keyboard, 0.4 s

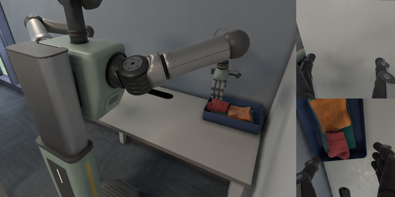R 401 539 962, 14 99 6, -56 13 -82, 115, tips 0 -67 145, 23 66 147, 0 66 147, -23 66 147. L -363 570 1211, 0 100 0, 58 0 81, 126, tips 0 76 145, 23 -103 129, 0 -74 147, -23 -102 130. Base. Camera 726, -1 52 85, 100 1 0

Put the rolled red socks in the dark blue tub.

R> a10 r18 s13 i1 z11 thumb 0 -5 0 index 0 3 0 middle 0 4 0 ring 0 5 0
